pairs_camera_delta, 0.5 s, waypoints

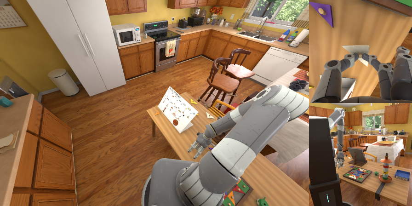R 385 374 900, -5 69 72, -73 46 -50, 7, tips 0 -17 176, 30 108 170, 0 14 178, -30 95 176. Base. Camera 1002, 0 -66 -75

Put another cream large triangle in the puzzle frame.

position x=+85 y=+90 z=-79 rotation rx=+0.2 ry=-15.4 rz=-17.8 grip=-7 thumb thumb_x=+0 thumb_y=+11 thumb_z=-4 index index_x=+0 index_y=+1 index_z=+0 middle middle_x=+0 middle_y=-17 middle_z=-7 ring ring_x=+0 ring_y=+0 ring_z=+0 | base forward=+0 left=+0 turn_left=+0.0
